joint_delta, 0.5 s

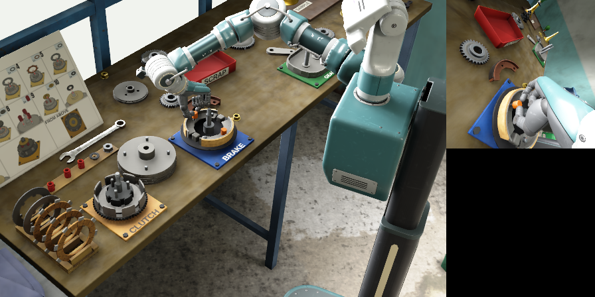R joints 102 14 -119 72 -76 109 -33, 542 -109 921, -25 5 -97, -19 -98 0, 4, tips 18 33 106, 18 60 108, 6 45 63, -10 42 56, -22 41 51. Torso joints 662. Base. Camera -75 1145 2044, 29 -69 -67, -91 -42 3

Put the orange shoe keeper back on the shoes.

R492499498497496494500496t501505498i501494496m500500500r500500500l501500500 B500500500
